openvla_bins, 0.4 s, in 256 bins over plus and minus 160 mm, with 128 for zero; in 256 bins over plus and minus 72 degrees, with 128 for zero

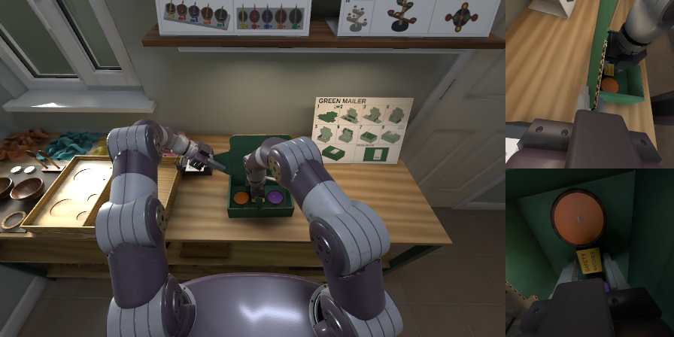R 27 122 851, 9 64 77, -2 -77 64, 49. L -123 -7 813, 76 42 49, 0 76 -65, 7. Base. Head 0 50. Camera 751, 0 -64 -77

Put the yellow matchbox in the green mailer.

136 88 77 135 126 132 125 128 128 128 128 128 128 0 128 128 128 128 128
